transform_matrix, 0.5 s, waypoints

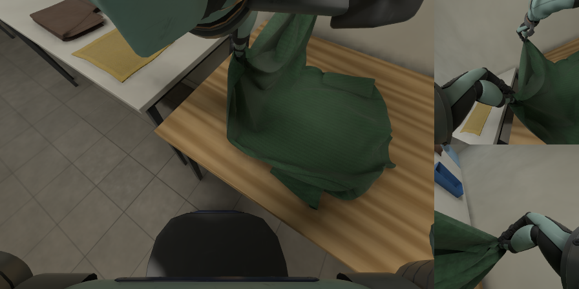R 753 -251 273, 57 1 -82, 79 27 55, 0, tips 9 32 104, 17 37 104, 4 43 106. L 434 -34 273, 29 -19 -94, -95 4 -30, 0, tips 11 -33 105, 18 -41 105, 4 -41 105. Base. Head 0 48. Camera 220 -1 401, 42 0 -91, 0 -100 0
right matrix: -0.224 0.788 0.573 0.753 0.964 0.267 0.008 -0.251 -0.147 0.554 -0.820 0.273; gripper: 0.000; thumb: 0.009 0.032 0.104; index: 0.017 0.037 0.104; middle: 0.004 0.043 0.106
left matrix: -0.100 -0.953 0.285 0.434 -0.980 0.044 -0.194 -0.034 0.172 -0.299 -0.939 0.273; gripper: 0.000; thumb: 0.011 -0.033 0.105; index: 0.018 -0.041 0.105; middle: 0.004 -0.041 0.105
base: 0.000 0.000 0.000
head: -0.001 0.837

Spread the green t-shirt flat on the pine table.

right matrix: -0.225 0.794 0.565 0.769 0.964 0.266 0.010 -0.229 -0.142 0.547 -0.825 0.242; thumb: 0.018 0.068 0.083; index: 0.015 0.016 0.091; middle: 0.004 0.030 0.098
left matrix: -0.111 -0.960 0.257 0.450 -0.983 0.067 -0.173 -0.012 0.149 -0.272 -0.951 0.243; thumb: 0.018 -0.069 0.084; index: 0.015 -0.018 0.091; middle: 0.004 -0.029 0.098
